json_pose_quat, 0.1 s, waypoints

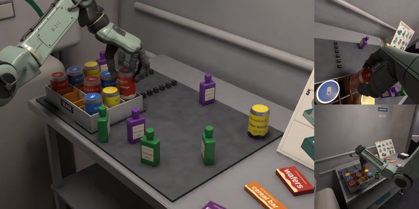R 590 -150 991, 0 1 -100, 34 -94 -1, 45, tips 19 22 149, 31 86 150, 8 87 150, -13 51 67. Camera -464 -716 1556, 80 36 -49, 40 -91 -1
{"arm": {"position": [0.590, -0.150, 0.991], "rotation": [0.004, -0.985, -0.173, -0.002], "gripper": 0.045, "thumb": [0.019, 0.022, 0.149], "index": [0.031, 0.086, 0.150], "middle": [0.008, 0.087, 0.150], "ring": [-0.013, 0.051, 0.067]}}

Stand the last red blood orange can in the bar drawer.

{"arm": {"position": [0.590, -0.149, 0.968], "rotation": [-0.002, -0.985, -0.174, 0.003], "gripper": 0.031, "thumb": [0.020, 0.038, 0.146], "index": [0.030, 0.078, 0.149], "middle": [0.008, 0.078, 0.148], "ring": [-0.013, 0.050, 0.068]}}
